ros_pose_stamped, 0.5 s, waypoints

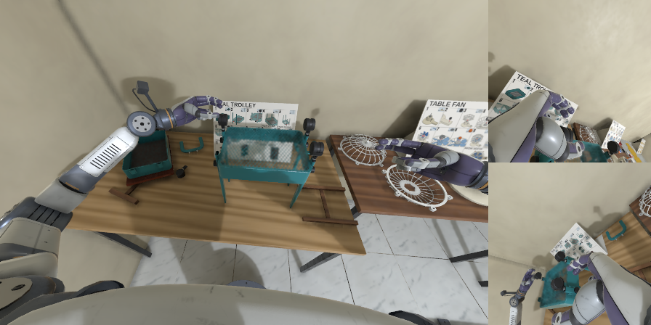R 425 -329 401, 0 100 0, 94 0 -34, 79, tips 15 0 124, 24 93 125, 6 94 126, -10 40 66, -22 39 60. L 597 135 389, 4 -99 -11, -100 -4 2, 51, tips 15 -14 125, 24 -79 125, 7 -80 125, -10 -40 66, -22 -39 60. Base. Head 5 49. Camera 128 6 677, 65 5 -76, 8 -100 0
right_pose: {position: {x: 0.4247, y: -0.3294, z: 0.4007}, orientation: {x: -0.578, y: -0.406, z: -0.407, w: 0.579}}
right_gripper: {position: 0.0788}
right_thumb: {thumb_x: 0.0149, thumb_y: -0.0003, thumb_z: 0.1242}
right_index: {index_x: 0.0238, index_y: 0.0934, index_z: 0.1255}
right_middle: {middle_x: 0.0061, middle_y: 0.0937, middle_z: 0.1257}
right_ring: {ring_x: -0.0099, ring_y: 0.0401, ring_z: 0.0661}
right_little: {little_x: -0.0216, little_y: 0.0388, little_z: 0.0597}
left_pose: {position: {x: 0.5971, y: 0.1345, z: 0.3889}, orientation: {x: 0.542, y: -0.512, z: 0.476, w: 0.465}}
left_gripper: {position: 0.0508}
left_thumb: {thumb_x: 0.0152, thumb_y: -0.0137, thumb_z: 0.1247}
left_index: {index_x: 0.0237, index_y: -0.0790, index_z: 0.1253}
left_middle: {middle_x: 0.0067, middle_y: -0.0799, middle_z: 0.1254}
left_ring: {ring_x: -0.0103, ring_y: -0.0404, ring_z: 0.0657}
left_little: {little_x: -0.0217, little_y: -0.0392, little_z: 0.0596}
base: {forward: 0.0000, left: 0.0000, turn_left: 0.000}
head: {pan: 0.082, tilt: 0.859}

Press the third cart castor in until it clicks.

right_pose: {position: {x: 0.4244, y: -0.3298, z: 0.3999}, orientation: {x: -0.578, y: -0.406, z: -0.407, w: 0.580}}
right_gripper: {position: 0.0791}
right_thumb: {thumb_x: 0.0149, thumb_y: -0.0010, thumb_z: 0.1242}
right_index: {index_x: 0.0237, index_y: 0.0936, index_z: 0.1253}
right_middle: {middle_x: 0.0061, middle_y: 0.0942, middle_z: 0.1256}
right_ring: {ring_x: -0.0099, ring_y: 0.0401, ring_z: 0.0662}
right_little: {little_x: -0.0215, little_y: 0.0392, little_z: 0.0595}
left_pose: {position: {x: 0.5970, y: 0.1321, z: 0.3910}, orientation: {x: 0.586, y: -0.559, z: 0.417, w: 0.412}}
left_gripper: {position: 0.0134}
left_thumb: {thumb_x: 0.0162, thumb_y: -0.0399, thumb_z: 0.1208}
left_index: {index_x: 0.0228, index_y: -0.0602, index_z: 0.1234}
left_middle: {middle_x: 0.0057, middle_y: -0.0609, middle_z: 0.1226}
left_ring: {ring_x: -0.0103, ring_y: -0.0404, ring_z: 0.0637}
left_little: {little_x: -0.0207, little_y: -0.0392, little_z: 0.0576}
base: {forward: 0.0000, left: 0.0001, turn_left: 0.000}
head: {pan: 0.083, tilt: 0.859}
